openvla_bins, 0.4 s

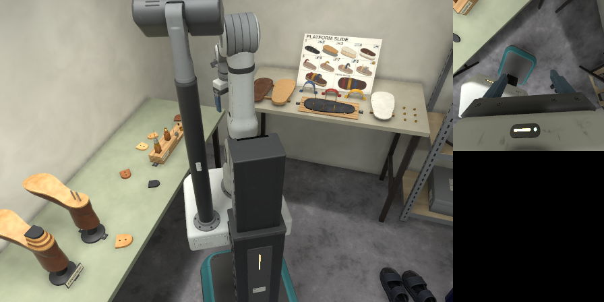R 9 -193 1350, 6 75 66, 77 -46 45, 92. Base. Camera 1037, -5 -75 -66

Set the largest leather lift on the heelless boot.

60 166 129 126 104 108 213 128 128 128
